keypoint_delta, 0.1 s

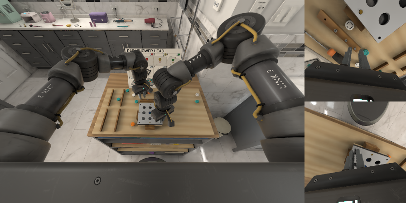R 52 533 252, 0 100 0, -84 0 -54, 8. L -71 576 455, 0 100 0, -84 0 -54, 22. Base. Head 0 54. Camera 647, 0 81 58, 100 0 0

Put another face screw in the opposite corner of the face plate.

R500500500494501496507501504 L499503501501501500501501500 B500500500
